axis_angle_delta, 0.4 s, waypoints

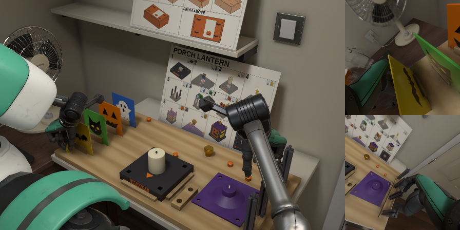R 492 -292 1044, -1 0 -100, 100 -6 -1, 40, tips 15 19 124, 24 74 125, 6 74 125, -10 40 66, -22 39 60. L 422 323 878, 0 0 -100, -2 -100 0, 6, tips 15 -36 124, 23 -57 125, 6 -57 125, -10 -40 60, -21 -39 54. Base. Camera -119 -508 1556, 69 51 -52, 59 -81 0

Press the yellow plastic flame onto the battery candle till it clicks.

right position: 0.0 0.0 0.0; gripper: 3.9; thumb: 0.0 0.0 0.0; index: 0.0 0.0 0.0; middle: 0.0 0.0 0.0; ring: 0.0 0.0 0.0; little: 0.0 0.0 0.0
left position: 0.0 0.0 7.9; rotation: -0.23 -0.07 -0.97 0.2; gripper: 0.0; thumb: 0.1 -0.5 -0.1; index: 0.0 0.3 -0.1; middle: 0.0 0.3 -0.1; ring: -0.1 -0.1 -0.3; little: 0.0 0.0 -0.2
base: 0.0 0.0 0.0
